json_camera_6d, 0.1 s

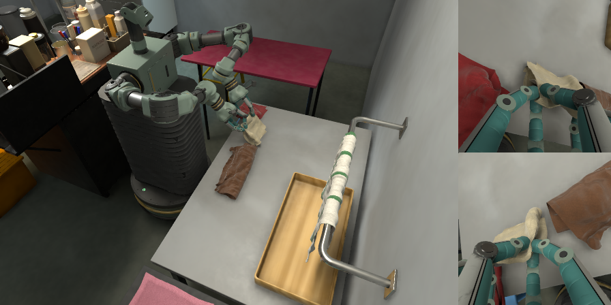R 59 -108 1344, 66 61 44, -75 58 33, 4, tips 0 -16 145, 2 -1 147, -12 4 146. L 104 -182 1408, 56 78 29, 34 10 -94, 3, tips 0 17 145, 3 2 147, -9 -2 147. Base. Camera 1769, -4 -68 -73
{"right": {"position": [0.059, -0.108, 1.344], "rotation": [0.051, 0.542, -0.839, -0.748, 0.577, 0.328], "gripper": 0.004, "thumb": [0.000, -0.016, 0.145], "index": [0.002, -0.001, 0.147], "middle": [-0.012, 0.004, 0.146]}, "left": {"position": [0.104, -0.182, 1.408], "rotation": [0.754, -0.624, 0.206, 0.339, 0.101, -0.935], "gripper": 0.003, "thumb": [0.000, 0.017, 0.145], "index": [0.003, 0.002, 0.147], "middle": [-0.009, -0.002, 0.147]}, "base": [0.000, 0.000, 0.000]}

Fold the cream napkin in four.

{"right": {"position": [0.038, -0.107, 1.360], "rotation": [0.064, 0.566, -0.822, -0.778, 0.544, 0.314], "gripper": 0.002, "thumb": [0.000, -0.008, 0.142], "index": [-0.013, -0.007, 0.136], "middle": [0.003, -0.002, 0.138]}, "left": {"position": [0.084, -0.179, 1.423], "rotation": [0.765, -0.606, 0.219, 0.366, 0.130, -0.922], "gripper": 0.006, "thumb": [0.000, 0.008, 0.142], "index": [-0.014, 0.008, 0.136], "middle": [0.008, 0.005, 0.138]}, "base": [0.000, 0.000, 0.000]}
